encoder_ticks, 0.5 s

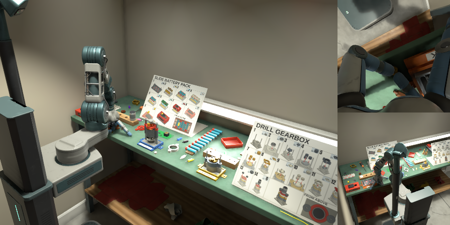R joints -8 -28 7 147 2 27 17, 413 145 -7, 1 -3 -100, 95 31 0, 6, tips 0 -12 128, 124 0 138, 0 13 128, -124 0 138. Torso joints 577. Base. Camera -510 -1013 791, 72 56 -41, 62 -78 1
1958,1731,2125,3717,2071,2357,2242,6,0,-12,128,124,0,138,0,13,128,-124,0,138,577,0,0,2048

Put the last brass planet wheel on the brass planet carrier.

1959,1731,2103,3716,2072,2380,2240,0,0,-11,126,112,0,147,0,10,125,-115,0,146,577,0,0,2048
